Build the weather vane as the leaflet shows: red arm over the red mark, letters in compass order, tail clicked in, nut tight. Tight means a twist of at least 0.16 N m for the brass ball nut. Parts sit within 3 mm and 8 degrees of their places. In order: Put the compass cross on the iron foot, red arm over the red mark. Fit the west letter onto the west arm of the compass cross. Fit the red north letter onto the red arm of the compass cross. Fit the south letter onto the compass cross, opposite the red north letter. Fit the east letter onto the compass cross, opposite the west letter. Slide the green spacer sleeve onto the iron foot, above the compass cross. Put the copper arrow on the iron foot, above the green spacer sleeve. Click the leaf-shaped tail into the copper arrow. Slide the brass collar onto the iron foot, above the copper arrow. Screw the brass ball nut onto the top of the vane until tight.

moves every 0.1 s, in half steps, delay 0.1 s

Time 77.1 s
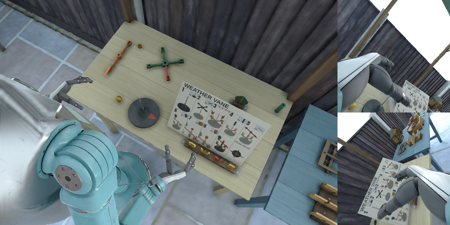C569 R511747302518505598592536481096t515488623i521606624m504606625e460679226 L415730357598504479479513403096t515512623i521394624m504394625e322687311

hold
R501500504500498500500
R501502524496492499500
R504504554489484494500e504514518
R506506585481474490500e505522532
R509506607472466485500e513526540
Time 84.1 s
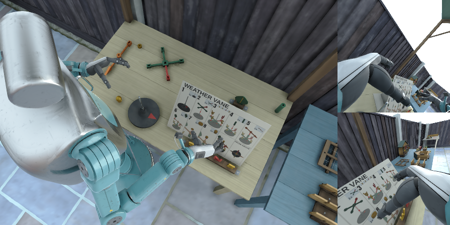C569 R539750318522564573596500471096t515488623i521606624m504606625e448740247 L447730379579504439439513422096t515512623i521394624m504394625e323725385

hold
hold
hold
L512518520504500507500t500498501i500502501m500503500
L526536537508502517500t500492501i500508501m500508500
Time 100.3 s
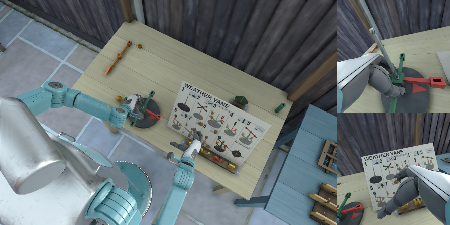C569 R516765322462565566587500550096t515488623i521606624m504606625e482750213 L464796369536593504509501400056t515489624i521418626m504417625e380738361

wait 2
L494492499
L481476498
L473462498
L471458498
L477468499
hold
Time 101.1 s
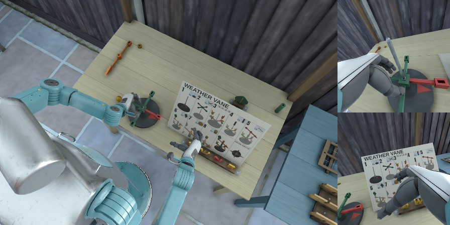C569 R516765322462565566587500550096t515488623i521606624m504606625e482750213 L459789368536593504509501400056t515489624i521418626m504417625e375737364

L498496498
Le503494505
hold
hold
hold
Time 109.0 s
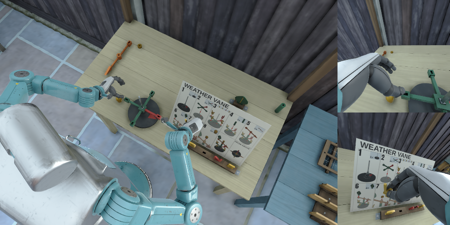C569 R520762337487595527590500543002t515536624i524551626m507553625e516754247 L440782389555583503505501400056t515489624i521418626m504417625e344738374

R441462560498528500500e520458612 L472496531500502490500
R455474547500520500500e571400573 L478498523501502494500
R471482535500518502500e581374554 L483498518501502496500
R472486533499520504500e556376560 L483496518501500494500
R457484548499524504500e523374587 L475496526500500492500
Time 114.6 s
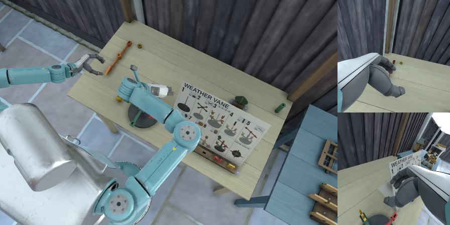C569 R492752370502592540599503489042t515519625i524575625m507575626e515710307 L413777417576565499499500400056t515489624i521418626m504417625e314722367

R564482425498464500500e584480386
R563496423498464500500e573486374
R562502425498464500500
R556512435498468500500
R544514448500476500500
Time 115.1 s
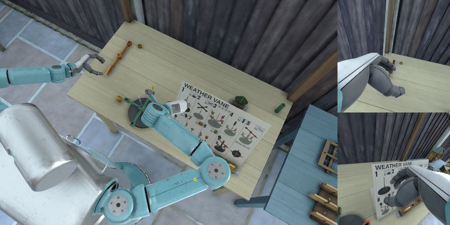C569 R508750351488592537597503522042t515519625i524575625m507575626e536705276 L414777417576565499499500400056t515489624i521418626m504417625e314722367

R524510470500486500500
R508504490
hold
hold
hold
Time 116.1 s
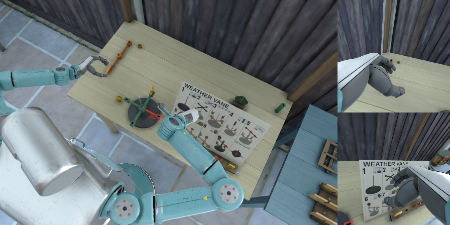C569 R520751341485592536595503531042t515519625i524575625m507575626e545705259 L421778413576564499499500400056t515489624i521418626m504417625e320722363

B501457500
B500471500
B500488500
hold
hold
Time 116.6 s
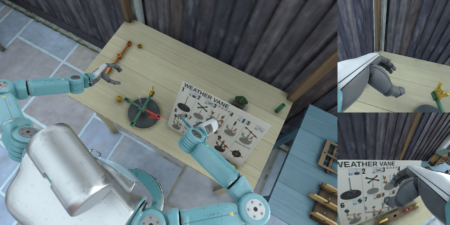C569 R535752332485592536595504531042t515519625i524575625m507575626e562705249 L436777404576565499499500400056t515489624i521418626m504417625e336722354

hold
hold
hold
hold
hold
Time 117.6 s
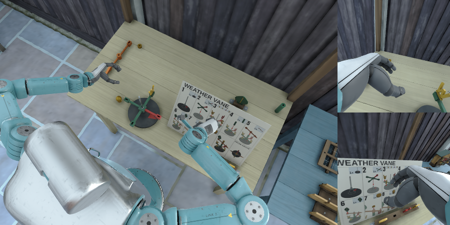C569 R536753331483592535594504535042t515519625i524575625m507575626e561705247 L435777405576565499499500400056t515489624i521418626m504417625e336722354

R556546437500464498500
R556558437500462498500
R552566440502462498500
R547574445502462498500
R545580452502462498500
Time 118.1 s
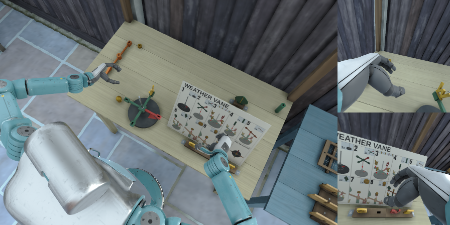C569 R550767315475592528578502563042t515519625i524575625m507575626e559705218 L435777405576565499499500400056t515489624i521418626m504417625e336722354

R538586459502462498500
R530590467502464500500
R520582479502468500500
R512566489502474498500
R505538497502484498500
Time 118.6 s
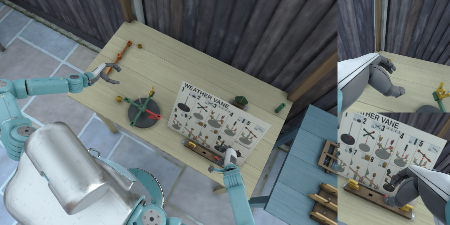C569 R558789306468592520554500584042t515519625i524575625m507575626e557707213 L435777405576565499499500400056t515489624i521418626m504417625e336722354

R502514500
R500500500
hold
hold
R500516500t500506500i500496500m500494500
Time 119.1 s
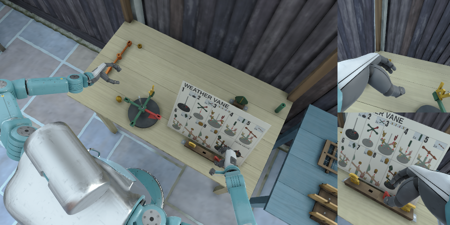C569 R558793305467593519550500586042t515519625i524575625m507575626e558708215 L435777405576565499499500400056t515489624i521418626m504417625e336722354

R498530500
R498532500t500506500i500496500m500494500
R500526502500502500500t500505500i500496500m500494500
R500524500t500505500i500496500m500494500
R498522500t500505500i500496500m500494500
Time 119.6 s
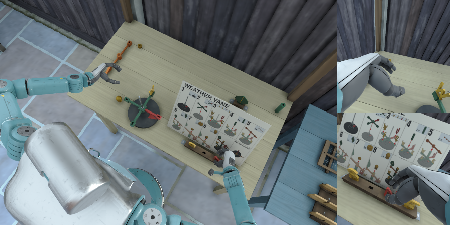C569 R558799305468593519551500586027t515526625i524570625m507567626e558711217 L435777405576565499499500400056t515489624i521418626m504417625e336722354

R500514500t500505500i500496500m500494500
Rt500505500i500496500m500494500
Rt500505500i500496501m500494500
Rt500505499i500496500m500494499
Rt500505500i500495500m500494500
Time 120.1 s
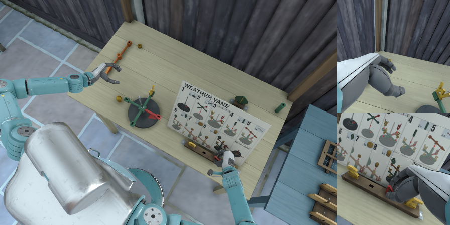C569 R558802305468593520551500586012t515534625i524564626m507558626e558713218 L435777405576565499499500400056t515489624i521418626m504417625e336722354

Rt500504500i500494500m500494500
Rt500502500i500495500m499499500
Rt500499500i500494500
Ri500494500
Ri500494499
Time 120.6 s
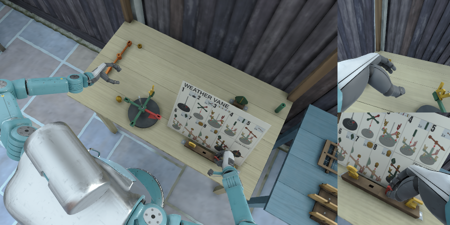C569 R558801305468593520551500586005t515535625i524556626m506555626e558713218 L435777405576565499499500400056t515489624i521418626m504417625e336722354

Rt500507498i499498499m500496499
R500492500t501514496i499498498m500494497 L500500498
R500478500t501517495i498497498m500493497e501484496 L497500497
R500466500t501514495e503472493 L497500495
R498458500i499494498e499476488 L494500493
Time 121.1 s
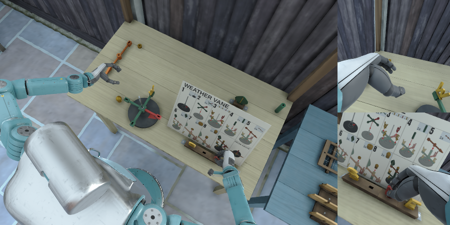C569 R558799305468593520551500586002t516538624i524555625m507554626e558711218 L435777404576565499499500400056t515489624i521418626m504417625e335722354

R484450512500498500500m499493496 L494502491
R463442526498498500500t501512496m499492496 L494500491
R442442545 L494500489
R430452554498498500500 L493500487
R423464560500498502500 L491502488
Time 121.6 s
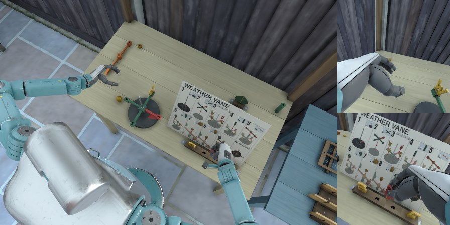C569 R549785312468593518550500586001t516538624i524555626m507553626e558707216 L433777402576565499499500400056t515489624i521418626m504417625e334721353

R419470562500498502500 L491500486
R417476563e512516565 L490500484
R417478563500498500500e509516578 L490502484
R417482563500498500500e504518585 L490500484
R415484563500498502500 L490500484
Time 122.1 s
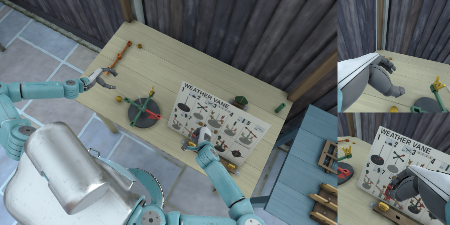C569 R527778328467593518549501587001t516538624i524555625m507553625e561711232 L431778398576565499499500400056t515489624i521418626m504417625e331720351

R415486563500498502500 L490500484
R417486561 L491502486
R417488563500498500500 L491502488
R415492563e470516600 L494500489
R415498563498498500500 L494500491
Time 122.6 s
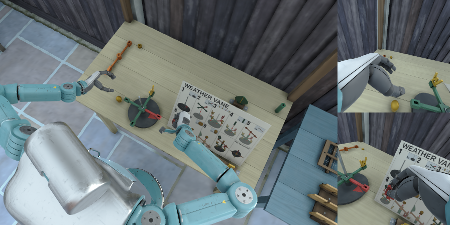C569 R505775344465592517547502588001t516538624i524555625m507553625e558718256 L429778394576565499499500400056t515489624i521418626m504417625e329719349

R417504563500498500500 L494500491
R428514554500498502500 L496500493
R447528538500498502500 L496500493
R468528523e474516530 L497500495
R488516509
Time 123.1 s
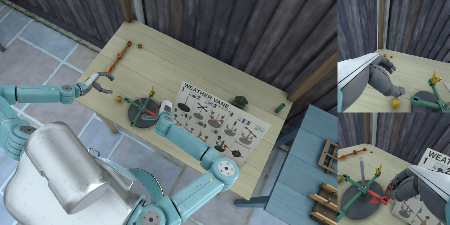C569 R487778357464592515546503589001t516538624i524555625m507553625e547724277 L427778392576565499499500400056t515489624i521418626m504417625e328718348

hold
hold
hold
R500508498503498495500
R499514496507498492500
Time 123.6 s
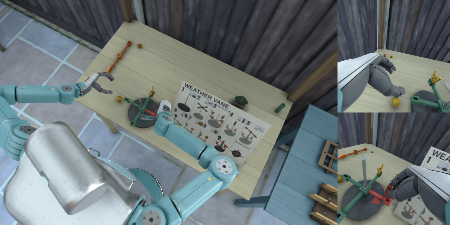C569 R486779358465592516546502589001t516538624i524555625m507553625e545724279 L427778391576565499499500400056t515489624i521418626m504417625e328718348

R497516495507498492500
R499514494507498492500
R500512498
R500512500502500498500
hold
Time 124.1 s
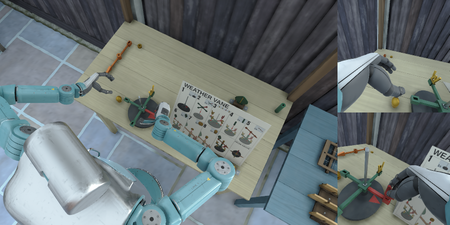C569 R486783357470593520544495590001t516538624i524555625m507553625e545727278 L427778391576565499499500400056t515489624i521418626m504417625e328718348

R498504498
R500504498
R500506500
hold
hold
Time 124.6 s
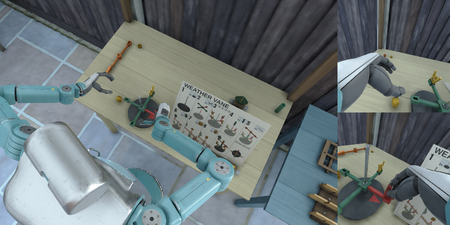C569 R486785357470593520544495590001t516538624i524555625m507553625e544728278 L427778391576565499499500400056t515489624i521418626m504417625e328718348

hold
R500508500t500506498i499497499m500496498
R498516498502502498500t501500500i500499500m500499500
R498514498t500499500i500501500m500501500
Rt500499500i500502500m500502500
Rt500498500i500503500m500503500
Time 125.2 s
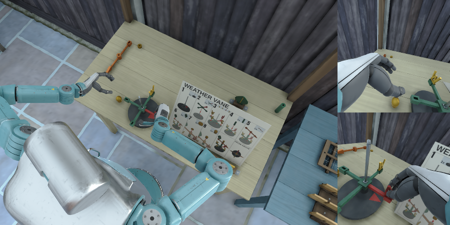C569 R486787357471593521545494589005t516536625i524556626m507554626e543730278 L427778391576565499499500400056t515489624i521418626m504417625e328718348

Rt500498500i500503500m500503500
Rt499492500i500508500m500510500
R502496500t499487500i500513500m500514500
R509482496t499484500i500516500m500516500
R515468493t500490500e519474494
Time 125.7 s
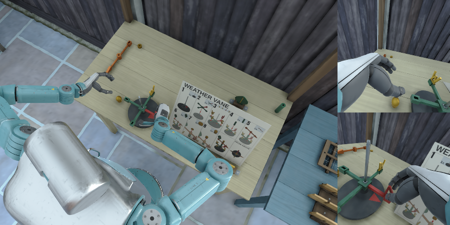C569 R486787357471593521545494589026t515526625i524567626m507567626e543730278 L427778392576565499499500400056t515489624i521418626m504417625e328718348

R518458490
R524456487
R536460478501500504500
R551470462502502510500
R565490449503502512500
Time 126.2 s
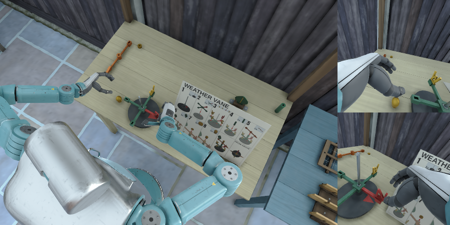C569 R493776353470593522545494589042t515519625i524575626m507575626e549723273 L427778392576565499499500400056t515489624i521418626m504417625e327718348

R573510439503502512500e540486399
R574524435503502512500e533486395
R574530435503502514500e522486395
R572530433503502514500e515486397
R574532435504504511500e508484404
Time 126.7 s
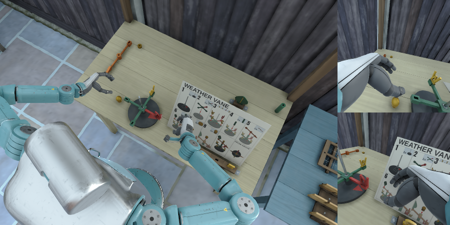C569 R512780337460588525548497588042t515519625i524576626m507575626e559720247 L427778392576565499499500400056t515489624i521418626m504417625e327718348

R571536438504504511500
R565542443503502512500
R546546459502502510500
R526546478502502508500
R510530492
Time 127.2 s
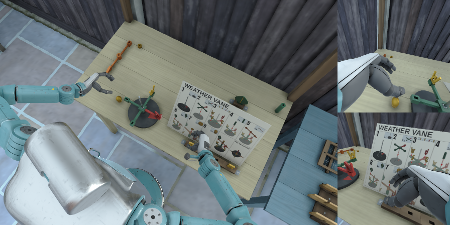C569 R527790323452583529550499587042t515519625i524576626m507575626e559717228 L427778391576565499499500400056t515489624i521418626m504417625e327718348

R503510497500500502500
hold
R500500500
hold
hold
R500516500t500505500i499496500m500496500
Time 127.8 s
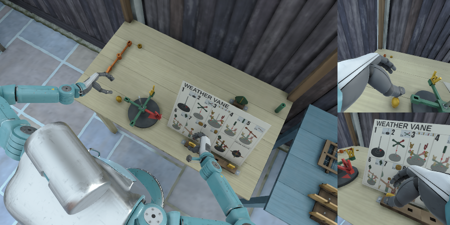C569 R528792323451582529550500587042t515519625i524576626m507575626e559719227 L427778392576565499499500400056t515489624i521418626m504417625e327718348

R500530500502502500500t500507500i499494500m500494500
R500534500i500494500m500494500
R500528500t500505500i500494500m500494500
R500524502t500505500i500494500m500494500
R500522500i500494500m500494500
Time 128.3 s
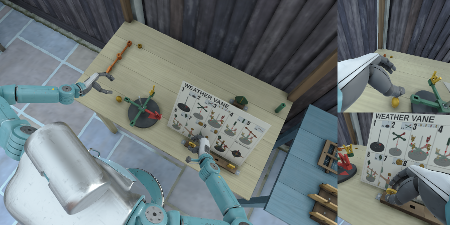C569 R528799323451582530551499586027t515526625i524568626m507567626e557723228 L427778391576565499499500400056t515489624i521418626m504417625e327718348

Rt500505500i500494500m500494500
R500504500t500505500i500494500m500494500
Rt500505500i500494500m500494500
Rt500505500i500493500m500493500
Rt500505499i500493499m500493499
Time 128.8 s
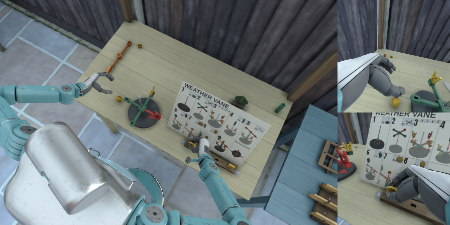C569 R528802323451582530551499586010t516533625i524559626m507558626e557726228 L427778391576565499499500400056t515489624i521418626m504417625e327718348

Rt500505500i500493499m500494499
Rt500501500i500496500m499498499
Rt500506498i499498499m499497498
Rt501511496i498496498m499495497
Rt501515495i498495497m500494497
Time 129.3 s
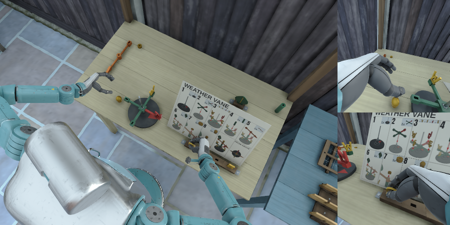C569 R528801323451582530551499586003t515535625i524553626m506553625e557726228 L427778391576565499499500400056t515489624i521418626m504417625e327718348

Rt501513495
R500492500t501513496i499494498m499493497 L498500502500500498500
R500478500 L497500505
R498464500 L494502510497500497500
R496452501 L492502512495500497500
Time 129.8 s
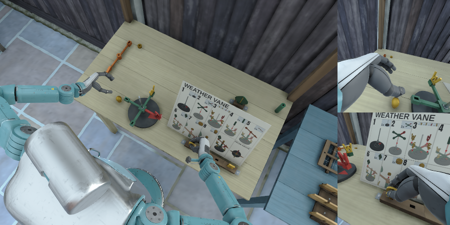C569 R528799323451582530551499586002t515537624i524553626m506553626e557724228 L427778392577564499499499400056t515489624i521418626m504417625e327718348

R488438501 L491502514495500495500
R470422504500498502500e509460494 L489500517493500495500
R453414508502498502500e506468501 L488502519492500493500
R437416513503498503500e506478509 L485502524492500493500
R427424520503496503500e507492521 L483504524492500493500
